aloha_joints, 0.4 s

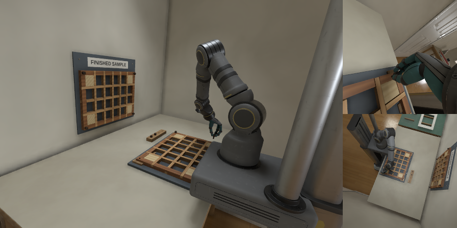R joints 10 37 -43 120 -21 38 114, 205 -335 883, 0 0 -100, -82 -58 0, 6, tips 13 31 104, 21 48 105, 5 50 105. Torso joints 581. Base. Camera 71 606 1236, 39 -88 -27, -90 -43 9
[0.183, 0.640, -0.750, 2.094, -0.365, 0.662, 1.985, 0.07, 0.013, 0.031, 0.104, 0.021, 0.048, 0.105, 0.005, 0.050, 0.105, 0.581, 0.000, 0.000, 0.000]

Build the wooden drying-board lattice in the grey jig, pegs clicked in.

[0.233, 0.659, -0.784, 2.152, -0.338, 0.621, 2.007, 0.00, 0.015, 0.041, 0.101, 0.019, 0.042, 0.103, 0.005, 0.044, 0.103, 0.581, 0.000, 0.000, 0.000]
